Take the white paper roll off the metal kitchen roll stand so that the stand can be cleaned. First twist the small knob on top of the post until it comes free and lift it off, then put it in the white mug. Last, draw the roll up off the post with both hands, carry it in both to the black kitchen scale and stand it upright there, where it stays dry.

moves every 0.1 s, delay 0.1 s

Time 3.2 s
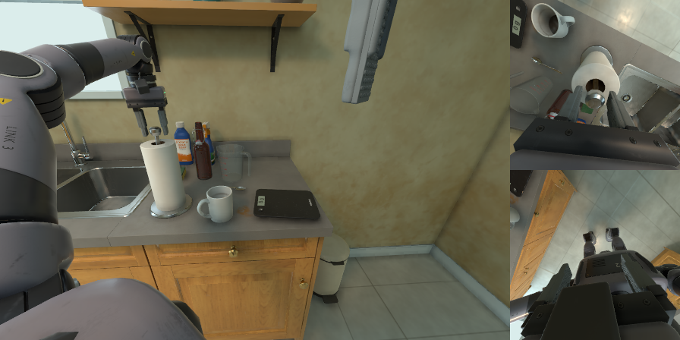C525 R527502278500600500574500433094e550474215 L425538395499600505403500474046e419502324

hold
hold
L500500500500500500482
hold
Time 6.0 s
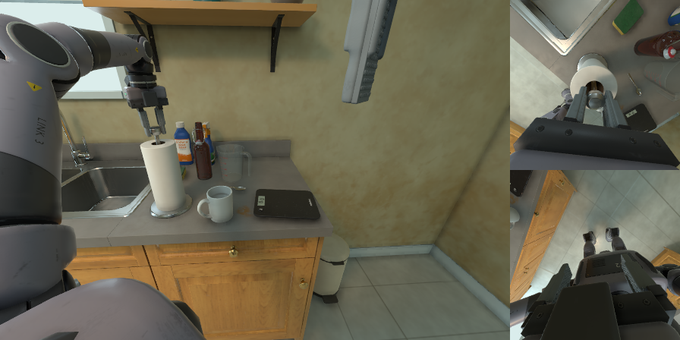C525 R527502278500600500574500433094e550474215 L425537395498600505570498571031e427494321

L502499500501441495500
L501499500501441495500e503498500
L501499500501441496500e498500499
L500499500502441496500
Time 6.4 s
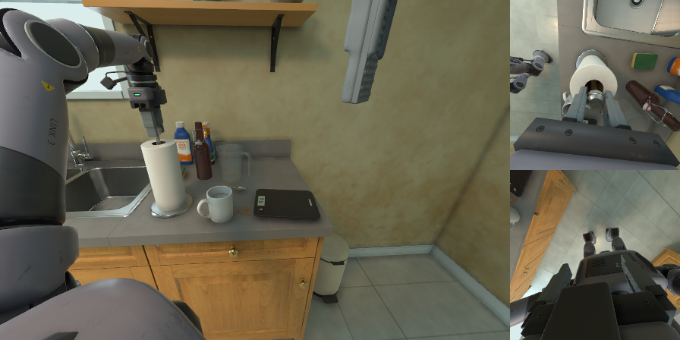C525 R527502278500600500574500433094e550474215 L425537395499600504489496599031e430493321

L500499500502440496500e499499498
L500499501501440496500
L500499501501443496500
L500499501501451498500
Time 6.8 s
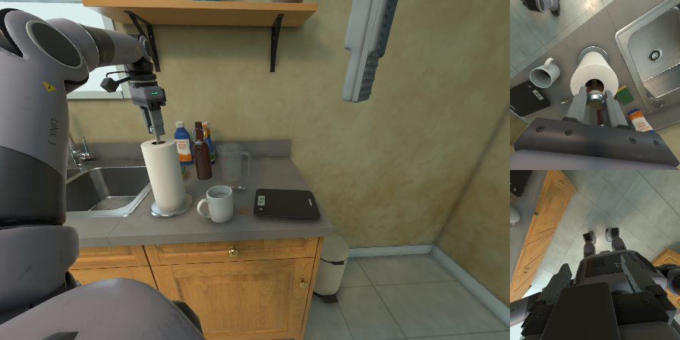C525 R527502278500600500574500433094e550474215 L425537395500600504416498554031e431493322

L500500500501461498500
L500500500501478499500
hold
hold
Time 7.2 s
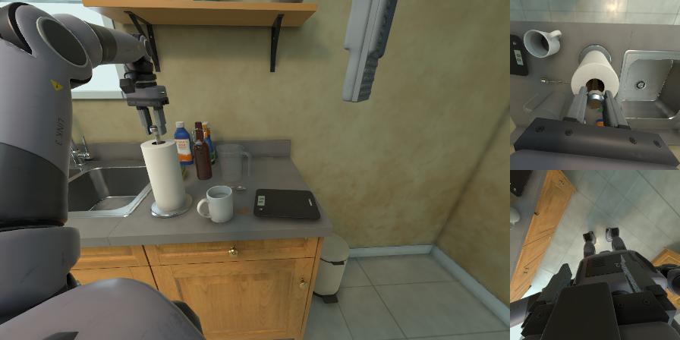C525 R527502278500600500574500433094e550474215 L425537395499600505401499510031e433492321

L500500500500500500509
hold
hold
hold
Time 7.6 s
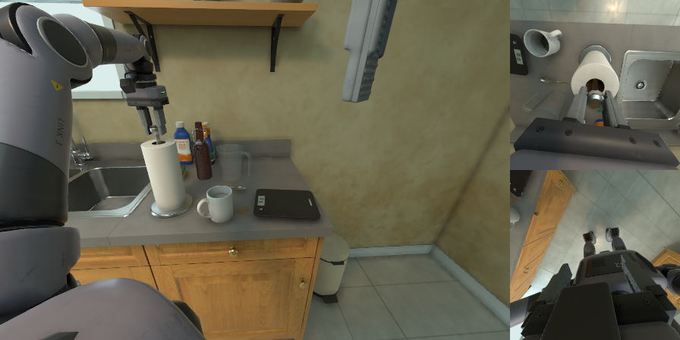C525 R527502278500600500574500433094e550474215 L425537395499600505401499510036e433492321

L500500500500501500500
L500500500500510501500
L499500500500525502500
L499500500499539503500
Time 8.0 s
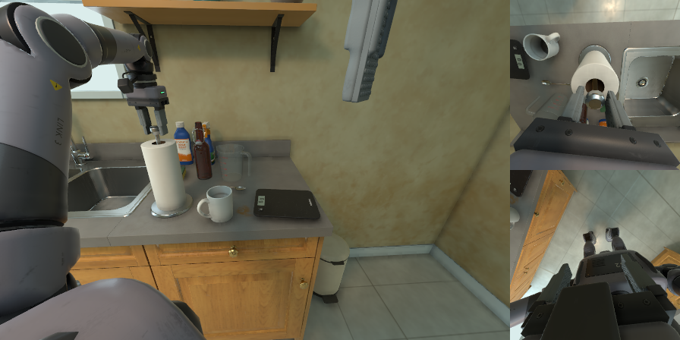C525 R527502278500600500574500433094e550474215 L425537395499600505402498521040e433492321

L500500500499549503500
L500500500499555503500
L500500500500557504500
L500500500500556504500
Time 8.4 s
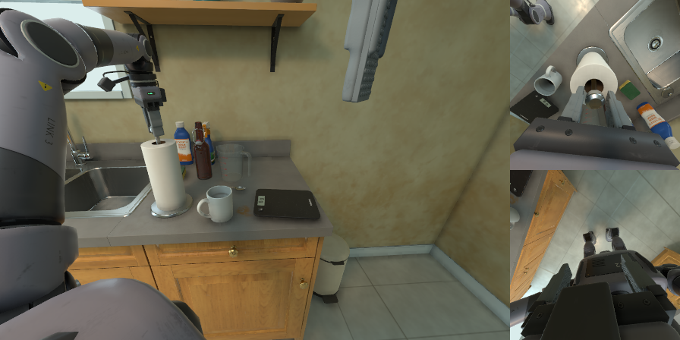C525 R527502278500600500574500433094e550474215 L425537395499600505443496582040e430493321

L500500500500556504500
L499500500499557503500
L500501500499557504500
L500500500500556504500
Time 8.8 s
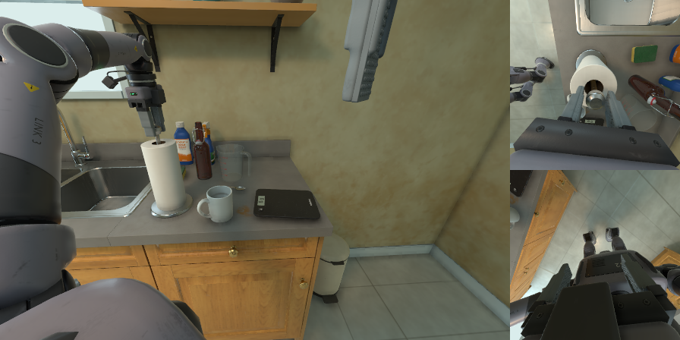C525 R527502278500600500574500433094e550474215 L425537395499600505524496597040e427495322

L500500500500556503500
L500500500500557503500
L500500500500557504500
L500500500500557504500
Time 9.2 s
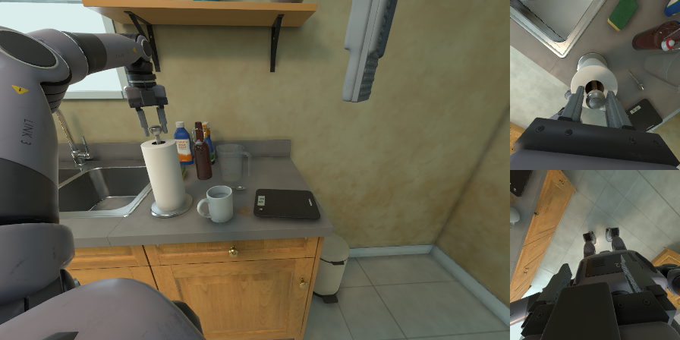C525 R527502278500600500574500433094e550474215 L425537395499600505589498546040e424497322

L500500500499556504500
L500500500499556504500
L500500500500557503500
L500500500500557503500
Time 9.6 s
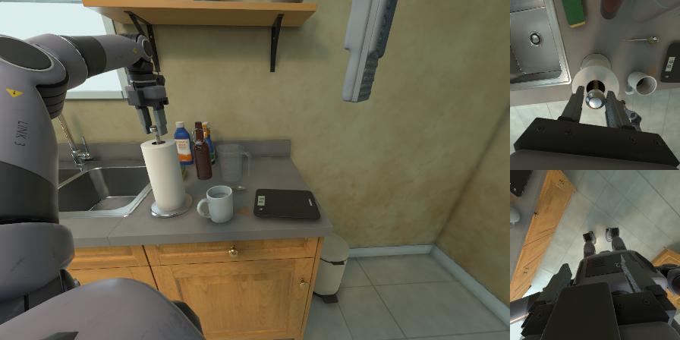C525 R527502278500600500574500433094e550474215 L425537395499600505593503464040e422499323

L500501500500557504500
L500501500499557504500
L500500500499556503500
L500500500500556503500
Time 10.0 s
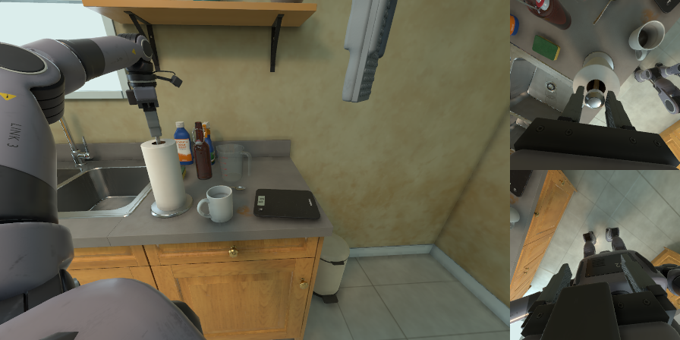C525 R527502278500600500574500433094e550474215 L425537395499600505534505406040e421500323

L500500500500557504500
L500500500500557504500
L500500500499557504500
L500500500499557503500
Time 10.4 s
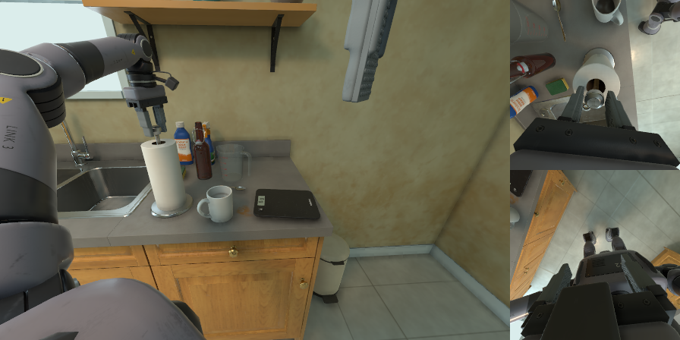C525 R527502278500600500574500433094e550474215 L425537395499600505451504413040e419502324

L500500500500556503500
L500500500500551503500
L500500500500543503500
L500500500500529502500
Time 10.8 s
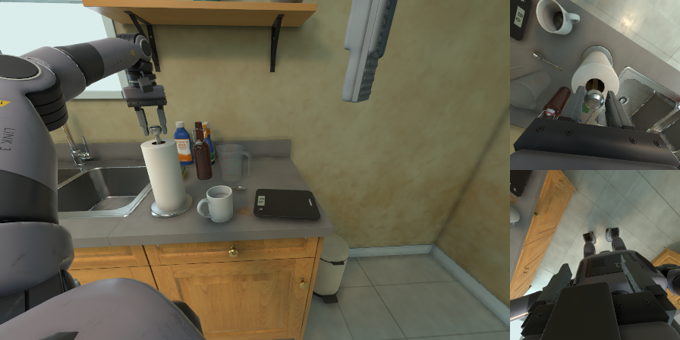C525 R527502278500600500574500433094e550474215 L425537395499600505404501473040e419503324

L500500500500513501500
hold
L500500500
L500500500500499500488
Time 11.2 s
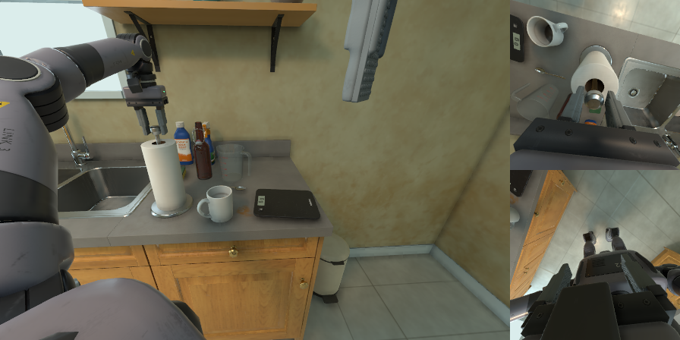C525 R527502278500600500574500433094e550474215 L425537395499600505400499492040e418504324

hold
L500500500500500500500
hold
hold
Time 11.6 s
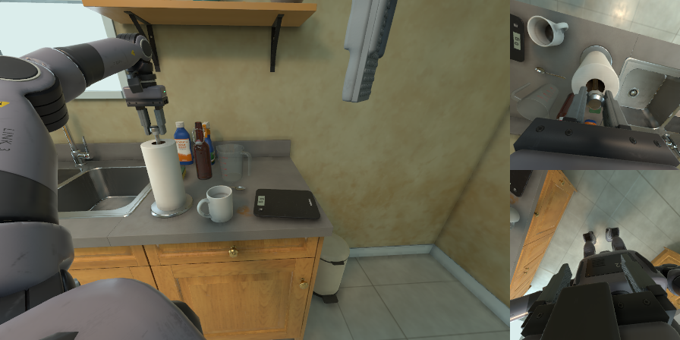C525 R527502278500600500574500433094e550474215 L426537395499600505400500491031e418504324

L499500500500490499500
L499500500500475499500
L499500500500461498500
L499500500500451497500
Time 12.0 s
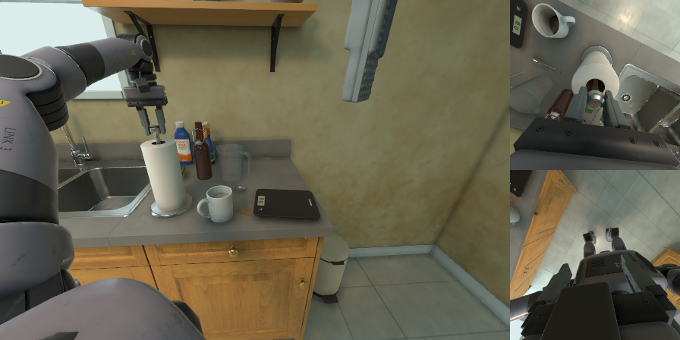C525 R527502278500600500574500433094e550474215 L425537395498600505406500467031e419503324

L499500500501445496500
L499500500501443496500
L499500500501443496500e498499499
L500500500501443496500
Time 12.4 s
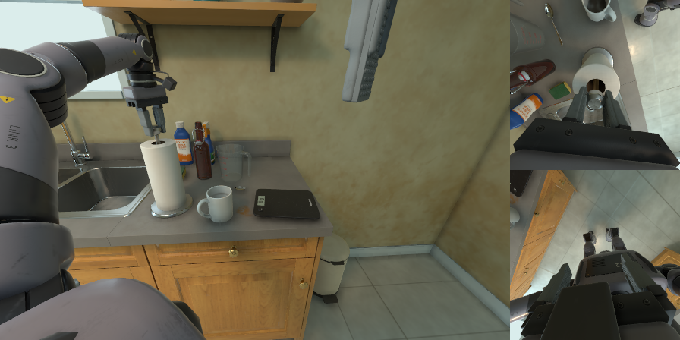C525 R527502278500600500574500433094e550474215 L425537395498600504459503409031e420502324

L500500500502443496500
L499499500501444496500
L499499500501444497500
L500499500501443497500
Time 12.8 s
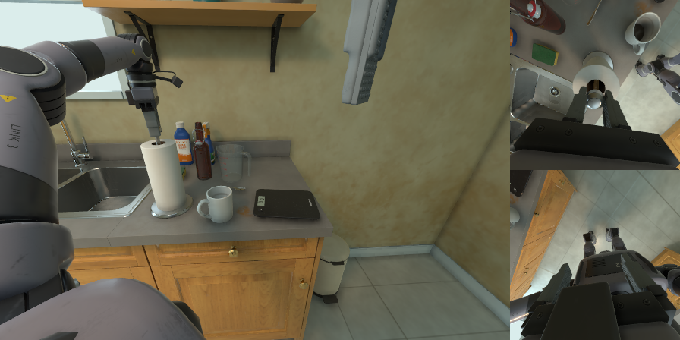C525 R527503278500600500574500433094e550474215 L425537395500600504542504409031e420501324

L500499500501443497500
L500499500501443497500
L500499500501443497500
L500499500501444497500
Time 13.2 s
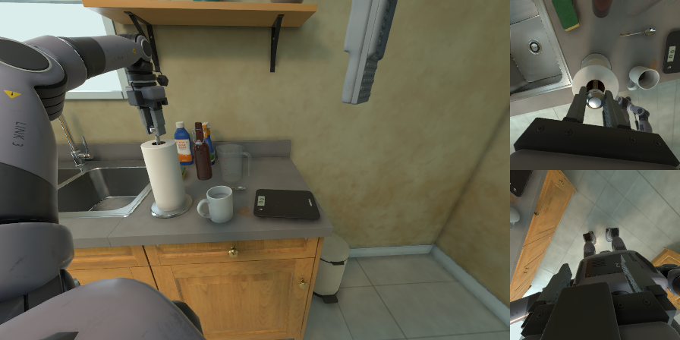C525 R527503278500600500574500433094e550474215 L425537395499600505596502472031e422499323

L499500500500444497500
L499500500500443496500
L500500500501443496500
L500500501501443496500
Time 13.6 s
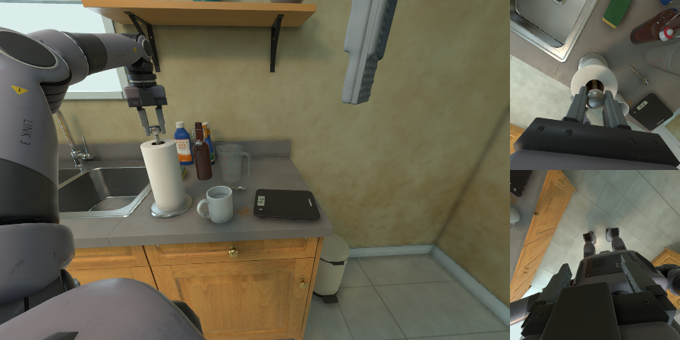C525 R527503278500600500574500433094e550474215 L425537395498600505584499554031e424497322

L500500501501443495500
L500500500501443495500
L499499500501443496500
L499499501501444496500
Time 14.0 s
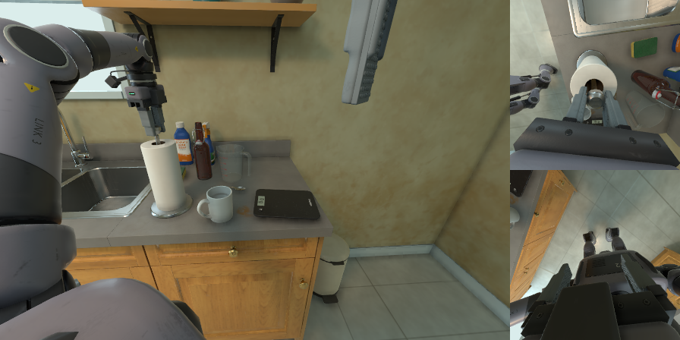C525 R527503278500600500574500433094e550474215 L425537395499600504515496599031e427495322

L500500501502444496500
L500500501502443497500
L499499500501443497500
L500499500501444497500
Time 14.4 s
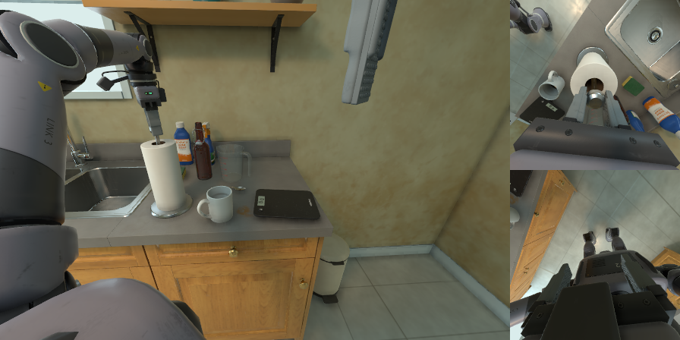C525 R527503278500600500574500433094e550474215 L425536395499600504436496576031e430494322

L500499500501449497500
L500499499501457497500
L500500499500471498500
L500500499500487499500
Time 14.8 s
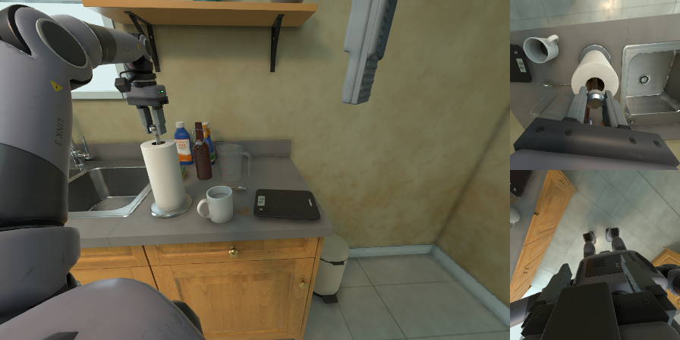C525 R527503278500600500574500433094e550474215 L425536395499600505401498516031e432492321

hold
hold
L500500499499501500509
hold
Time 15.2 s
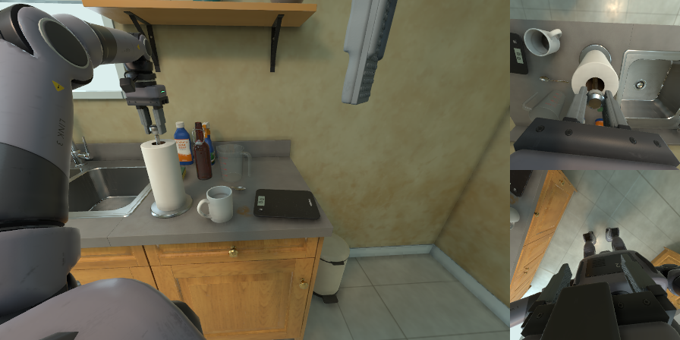C525 R527503278500600500574500433094e550474215 L425536396499600505400499510030e433492321

hold
L500500499
L501500500500504500500
L501500500500518501500
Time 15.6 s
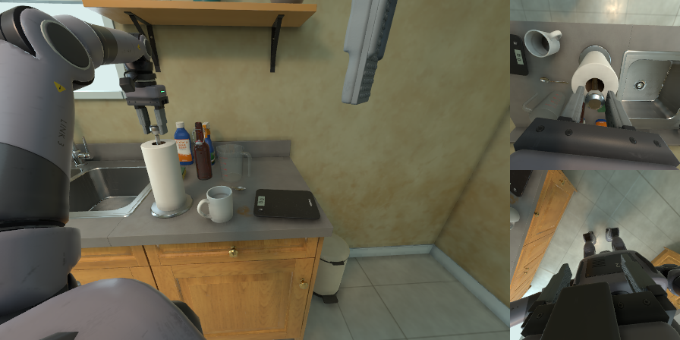C525 R527503278500600500574500433094e550474215 L425536395499600505401499511040e433492322

L500500500500533502500
L499500500500546503500
L499500500500554504500
L500500500500558504500
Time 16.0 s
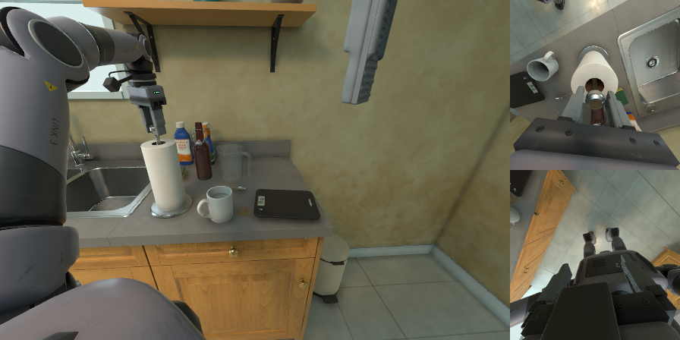C525 R527503278500600500574500433094e550474215 L425536395499600505421496561040e431493321

L500500500499556504500
L500500500499549503500
L500500500500538502500
L500500500500521501500
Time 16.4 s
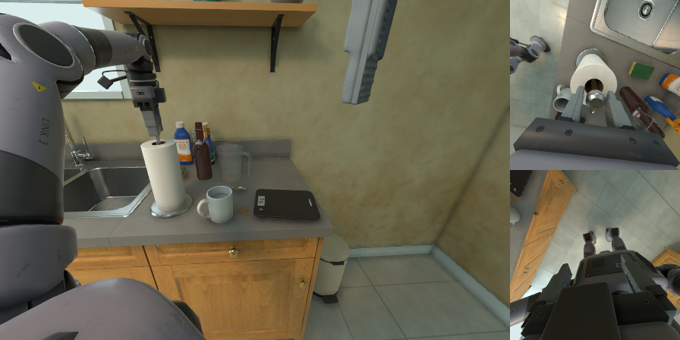C525 R527503278500600500574500433094e550474215 L425536395499600504487496599040e428494322

L500500500500507501500
hold
hold
L500500500500500500488
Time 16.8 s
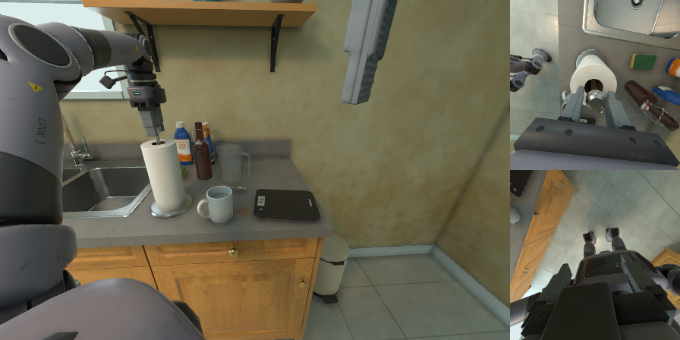C525 R527503278500600500574500433094e550474215 L425536395499600505499495600040e428495322

hold
hold
hold
hold
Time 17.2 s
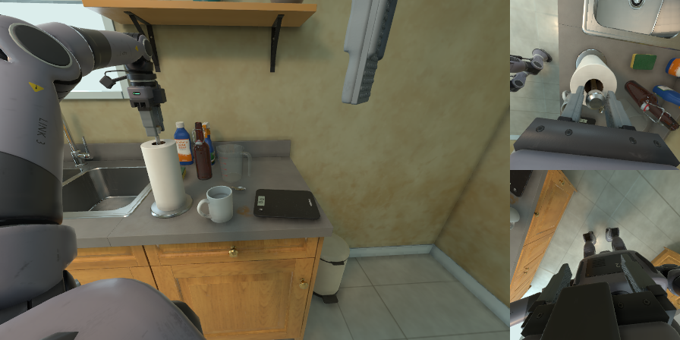C525 R527503278500600500574500433094e550474215 L425536395499600505499495600037e428495322

hold
L500500500501496499500
L500500500501483499500
L500500500501468498500
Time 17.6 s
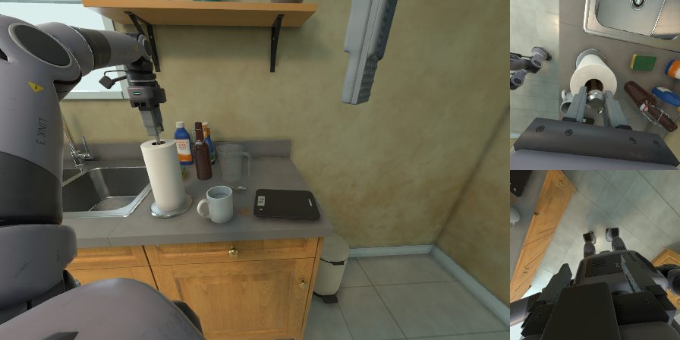C525 R527503278500600500574500433094e550474215 L425536395499600505493495600032e428495322

L500500500501455497500
L500499500501448497500
L500499500501445497500
L501500500500446496500
